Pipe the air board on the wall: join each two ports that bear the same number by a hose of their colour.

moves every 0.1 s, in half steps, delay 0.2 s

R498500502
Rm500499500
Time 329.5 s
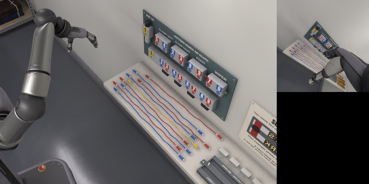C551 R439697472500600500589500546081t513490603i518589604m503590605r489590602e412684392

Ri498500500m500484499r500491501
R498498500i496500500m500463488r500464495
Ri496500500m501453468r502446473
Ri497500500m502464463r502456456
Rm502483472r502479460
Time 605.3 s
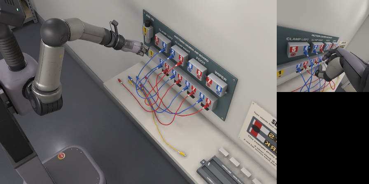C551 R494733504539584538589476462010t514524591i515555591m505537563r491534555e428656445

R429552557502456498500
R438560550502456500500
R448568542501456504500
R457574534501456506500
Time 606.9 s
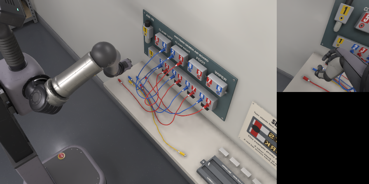C551 R470781523475585546581492558010t514524591i515555591m505537563r491534555e464684447

R500584500495468507500
R500584500497476505500
R500570500497486505500
R498554500498492502500
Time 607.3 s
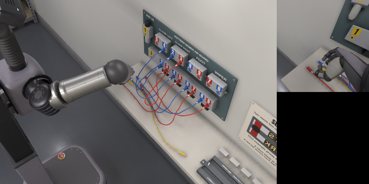C551 R470795523462585536567498575010t514524591i515555591m505537563r491534555e473701441

R498530500
hold
hold
hold
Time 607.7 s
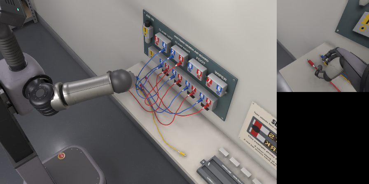C551 R470804522459585533563500578010t514524591i515555591m505537563r491534555e476712440

R486510511500504500500
R475520521500506500500
R467532530500506500500
R469536530500506500500
R478534522
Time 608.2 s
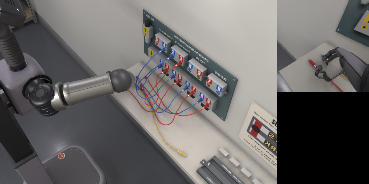C551 R468806524459585534564500577010t514524591i515555591m505537563r491534555e475713443

R488530510
R494518503
hold
hold
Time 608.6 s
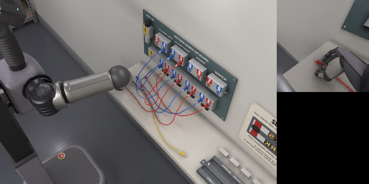C551 R464812528460585535566500575010t514524591i515555591m505537563r491534555e474717450

R498500500t500504500i500496500
Rt500505500i500495500
hold
Ri501495500
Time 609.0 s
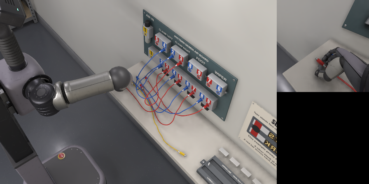C551 R464813528460585535566500575009t515524591i515555591m505537563r491533555e474718450

Ri501495500
Rt500500498i501496498
Rt501510494i502490493m500500498r500501498
Rt502518489i503484488m500500497r500500497
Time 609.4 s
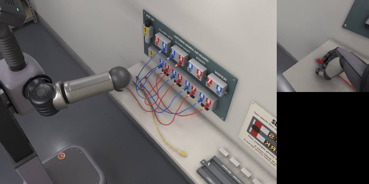C551 R464813528460585535566500575003t515528591i515550592m505537562r491533555e474718450

Rt502515493i503486492
Rt501510496i501490495m500500497r500500498
R498498500i502490495r500500498
R498488500t502512493i503488493m500500497r500500498
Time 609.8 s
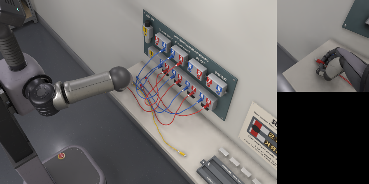C551 R464813528460585535566500575001t514529589i516548590m505537560r491534553e474718450

R498474500t502515492i503486491r500500498
R498460500t502511494i502490494m500500497r500500498
R496456499t502509496i502491495r500501498
R496466499m500500498r500501498
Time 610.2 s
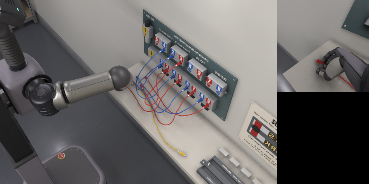C551 R464811528460585535566500575000t514529590i515547591m505537557r491534551e474716450

Rm500500498r500501498
hold
hold
Rt501509495m500501499r500501499
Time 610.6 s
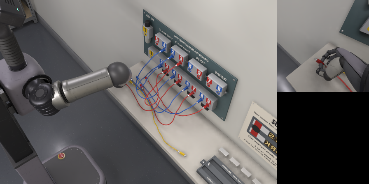C551 R464806528460585535566500575000t515529590i517547591m505537554r491535548e473711449

hold
R498494498500502500500
R495488497500504500500
R490478492498512502500
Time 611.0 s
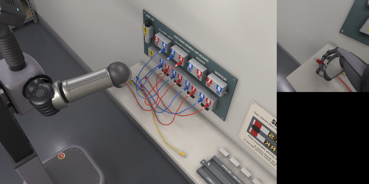C551 R464806528460585535566500575001t514529590i517547591m505538553r491536547e473711449

R485468486497520505500
R485460482495530507500
R487458482494538509500
R489458482494544509500
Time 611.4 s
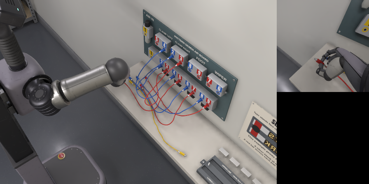C551 R463802526461584537572502570001t514529590i517547591m505538553r491536547e472707450

R491458481494546509500
R491456483494546509500
R493456483494546509500
R493456485492546512500
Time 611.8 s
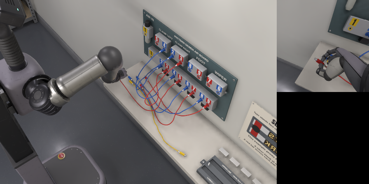C551 R461795523467583544586509549001t514529590i517547591m505538553r491536547e467695454

R495456485492544512500t503509495
R498456486494544511500
R500456486494544509500
R500456486494546509500
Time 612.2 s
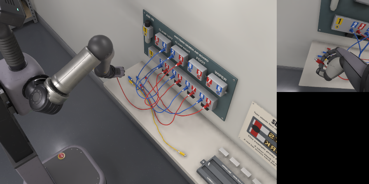C551 R461787521473583548596516524001t515529590i517547591m505538553r491536547e460685457

R502454487494546509500
R502454489494546511500
R504454489494546511500
R508456490494546511500e427456511
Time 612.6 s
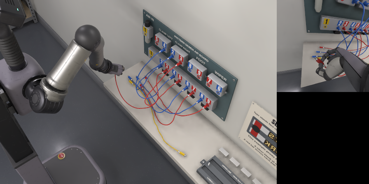C551 R461780518482584551597522498001t515529590i517547591m505538553r491536547e450675459

R510456490494546509500e440464503
R511456492494546509500
R511456492494546511500
R513458492492546512500
